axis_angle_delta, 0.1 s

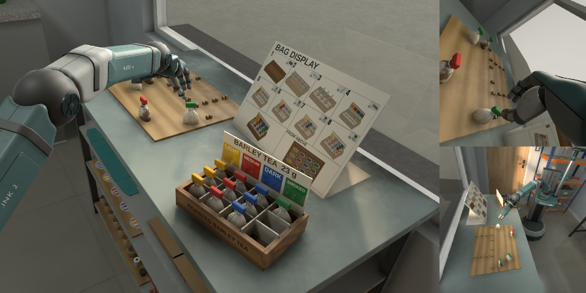R 750 -434 131, 15 -35 -92, 93 -26 25, 26, tips 15 27 124, 21 67 125, 5 68 125. Base. Camera -271 -314 642, 80 -19 -57, -20 -98 5

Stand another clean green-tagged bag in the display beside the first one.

position: 0.1 -0.3 -0.6; rotation: -0.19 0.52 -0.83 0.2; gripper: 2.6; thumb: 0.0 0.0 0.0; index: 0.0 0.0 0.0; middle: 0.0 0.0 0.0
base: 0.0 0.0 0.0
